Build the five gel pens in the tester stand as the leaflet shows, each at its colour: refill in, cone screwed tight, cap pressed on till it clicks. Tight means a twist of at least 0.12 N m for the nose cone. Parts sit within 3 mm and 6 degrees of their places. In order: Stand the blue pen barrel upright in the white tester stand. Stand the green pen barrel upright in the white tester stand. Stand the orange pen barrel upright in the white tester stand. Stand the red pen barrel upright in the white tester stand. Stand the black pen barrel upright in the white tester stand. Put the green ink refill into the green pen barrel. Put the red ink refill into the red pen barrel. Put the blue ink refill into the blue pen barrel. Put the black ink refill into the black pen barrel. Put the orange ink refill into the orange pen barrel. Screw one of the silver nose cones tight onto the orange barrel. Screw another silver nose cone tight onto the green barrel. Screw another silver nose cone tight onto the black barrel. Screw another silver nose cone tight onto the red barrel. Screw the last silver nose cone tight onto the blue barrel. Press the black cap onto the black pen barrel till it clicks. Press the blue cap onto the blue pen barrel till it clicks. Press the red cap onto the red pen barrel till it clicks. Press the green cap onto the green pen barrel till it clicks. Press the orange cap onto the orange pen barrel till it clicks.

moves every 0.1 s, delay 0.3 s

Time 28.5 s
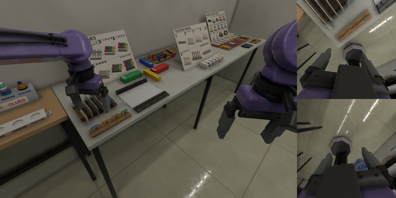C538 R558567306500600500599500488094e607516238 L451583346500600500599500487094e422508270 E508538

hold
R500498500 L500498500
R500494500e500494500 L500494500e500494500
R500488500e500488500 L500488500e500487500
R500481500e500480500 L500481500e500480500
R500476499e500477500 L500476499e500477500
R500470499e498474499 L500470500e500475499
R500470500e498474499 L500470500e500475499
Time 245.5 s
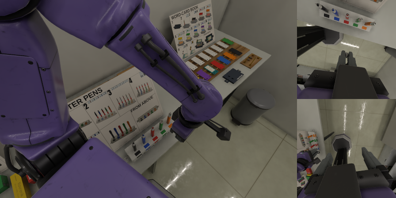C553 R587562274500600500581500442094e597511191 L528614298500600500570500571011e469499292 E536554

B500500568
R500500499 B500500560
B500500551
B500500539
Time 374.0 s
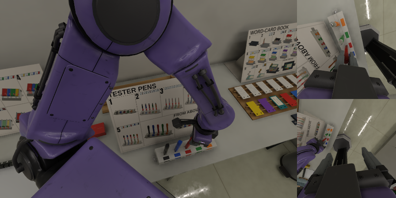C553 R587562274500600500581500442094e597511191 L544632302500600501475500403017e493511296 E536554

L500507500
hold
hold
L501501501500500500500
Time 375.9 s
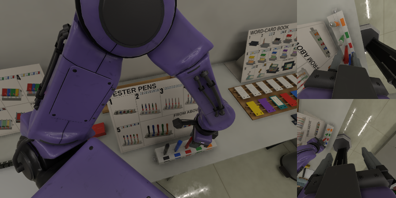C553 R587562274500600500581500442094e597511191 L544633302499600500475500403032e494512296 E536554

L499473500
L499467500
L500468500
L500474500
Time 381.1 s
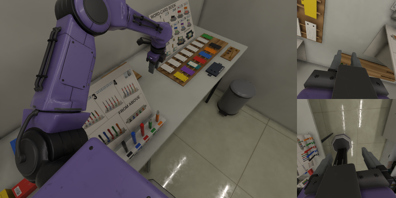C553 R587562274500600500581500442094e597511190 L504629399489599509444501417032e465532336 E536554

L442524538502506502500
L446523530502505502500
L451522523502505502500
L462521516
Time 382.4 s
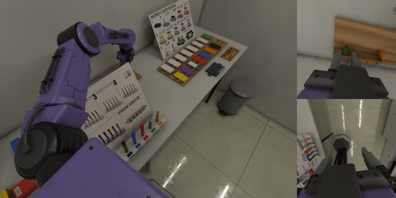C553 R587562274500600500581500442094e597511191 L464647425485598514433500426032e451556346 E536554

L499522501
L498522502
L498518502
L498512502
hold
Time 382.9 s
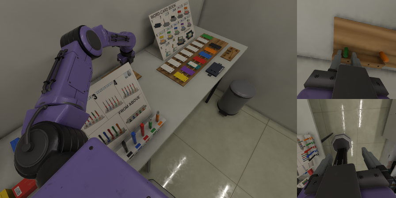C553 R587562274500600500581500442094e597511191 L464652425484598514433500426032e452559346 E536554

hold
hold
L500500500500500500467
hold
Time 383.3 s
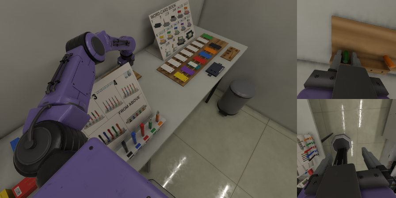C553 R587562274500600500581500442094e597511190 L463657426484598514433500426032e453563347 E536554

hold
hold
L500497500
L501486499
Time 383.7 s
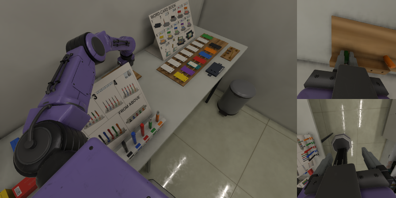C553 R587562274500600500581500442094e597511191 L463657426485598514433500426017e453563347 E536554

L503472498
L512461495500498500500
L523457490499494499500
L538460481499489499500e509469493
L549466473499484499500
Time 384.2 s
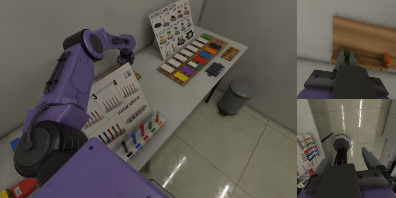C553 R587562274500600500581500442094e597511190 L463653426485598515433501426017e452559346 E536554

L553471464499481499500
L553474458498479498500
L549476451498478498500
L544479446498477498500
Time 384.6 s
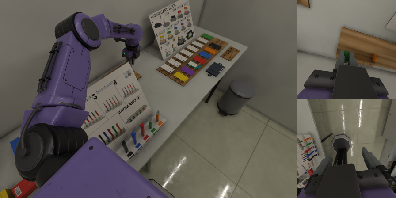C553 R587562274500600500581500442094e597511191 L475638420484598513442501418017e454547344 E536554

L540481441498476499500
L536483438498475499500
L531484435498475500500
L527486433498474500500e514469472
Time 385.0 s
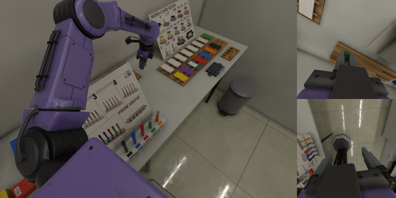C553 R587562274500600500581500442094e597511191 L493629404484598508466502406017e462534338 E536554

L522488431498475501500
L517489429498475501500
L511492428498476501500
L505493427498476501500
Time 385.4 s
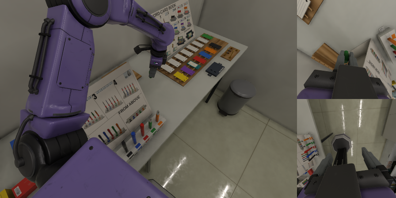C553 R587562274500600500581500442094e597511191 L505623381483599502497501400017e468521328 E536554

L499496428498478502500
L493498431498480502500
L487500439498483502500
L484502448499486502500
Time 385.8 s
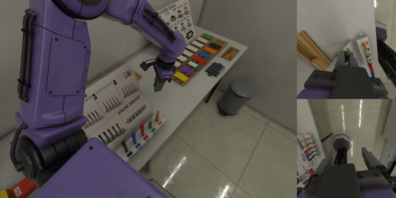C553 R587562274500600500581500442094e597511191 L510620355483598496527500404017e472511315 E536554

L485506462499490501500
L488509474499493501500
L493508486
hold
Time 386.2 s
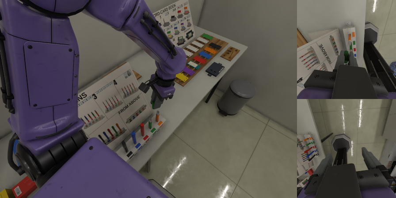C553 R587562274500600500581500442094e597511191 L507620333482598491548500412017e472504303 E536554

hold
hold
hold
L500501500
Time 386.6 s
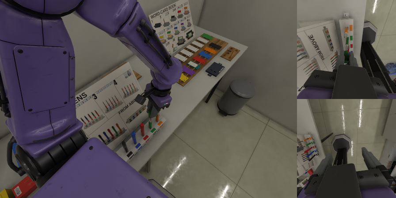C553 R587562274500600500581500442094e597511191 L503622326482598489553500415017e472503300 E536554

L500503500
L501505500
L501506500
L500506500
L500507500
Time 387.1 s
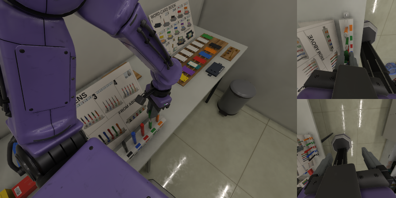C553 R587562274500600500581500442094e597511191 L503623326482598489553500415017e472503300 E536554

L499507500
L500507500
L500506500
L500506500
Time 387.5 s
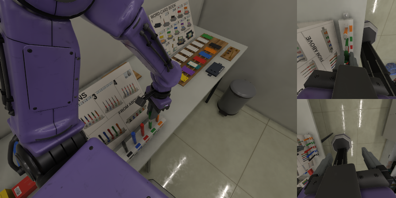C553 R587562274500600500581500442094e597511191 L504625326482598489553500415017e474504301 E536554

L500506500
L500507500
L500507500
L500507500
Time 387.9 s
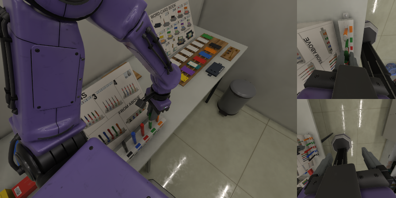C553 R587562274500600500581500442094e597511191 L503628326482598489553500415017e475505303 E536554

L500507500
L500506500
L500506500
L500506500
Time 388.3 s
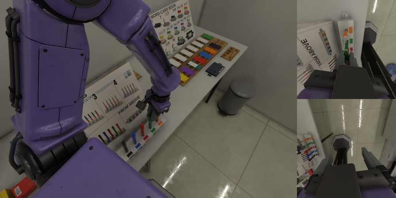C553 R587562274500600500581500442094e597511190 L504630326482598489553500415017e477506304 E536554

L500507500
L500507500
L499508500
hold
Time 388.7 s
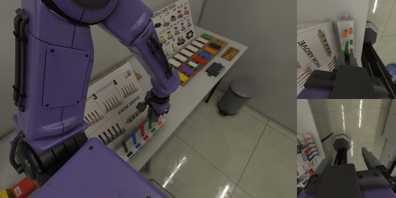C553 R587562274500600500581500442094e597511191 L504632326482598489553500415017e478507305 E536554

L500501501500500500500
hold
hold
hold
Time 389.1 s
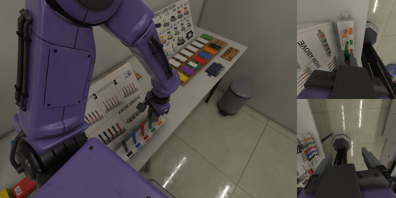C553 R587562274500600501581500442094e597511191 L504633326482598489553500415017e479508306 E536554

hold
hold
L500500501
hold
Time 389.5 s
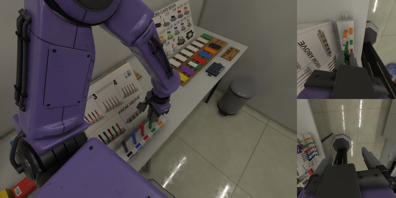C553 R587562274500600500581500442094e597511191 L504633326482598489553500415017e479507306 E536554

hold
hold
hold
L500500500500500500515
hold
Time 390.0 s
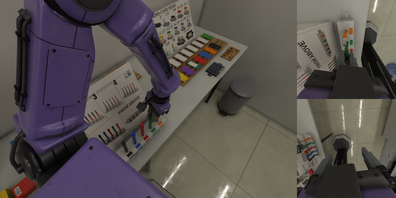C553 R587562274500600500581500442094e597511191 L504633326482598489553500415017e479507306 E536554

hold
hold
L500493500
L499479499501500499500
L504473509501496499500
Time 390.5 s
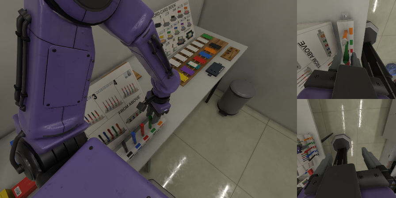C553 R587562274500600500581500442094e597511190 L504633326482598488553500415032e479507306 E536554

L514478528502491499500
L523487548503484500500
L526495562504480501500
L523498569505477501500
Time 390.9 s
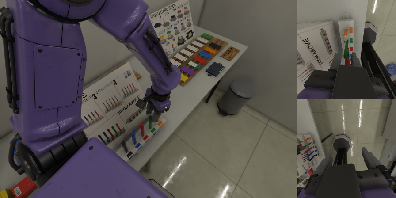C553 R587562274500600500581500442094e597511191 L504627326483598489554500416032e475505303 E536554

L517500572506475500500
L509501572507473499500
L501503573507472499500
L492505572507471499500
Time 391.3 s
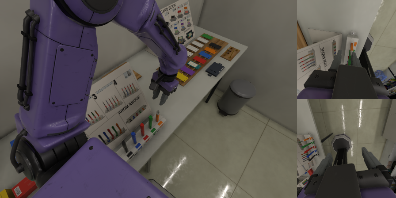C553 R587562274500600500581500442094e597511190 L512623346484598489572504431032e480510309 E536554

L482507571506471499500
L471510567506470499500
L461512561506469499500
L452514552506469498500
